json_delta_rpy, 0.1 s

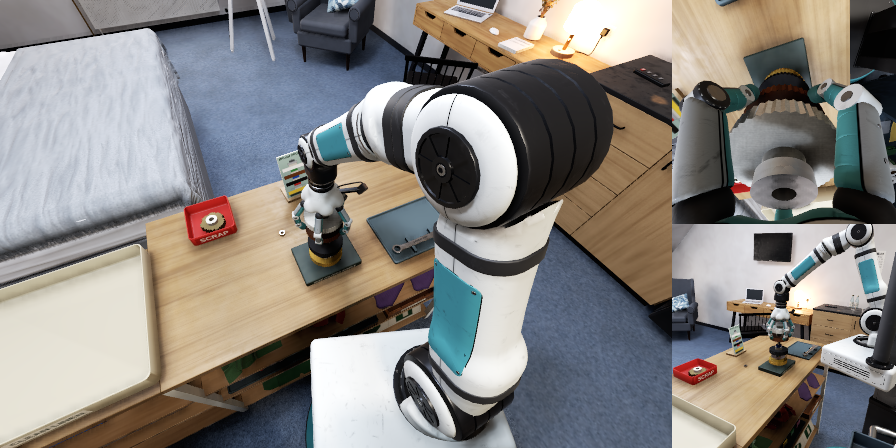R 477 170 195, 0 0 -100, -64 77 0, 96, tips 0 -57 146, 53 -17 146, 32 45 146, -33 45 146, -52 -17 146. Base. Head -5 54. Camera 15 181 821, 59 -6 -81, -9 -100 0

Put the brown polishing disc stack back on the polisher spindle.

{"arm": {"position": {"x": -0.1, "y": 0.0, "z": -7.8}, "grip": 0.51}}
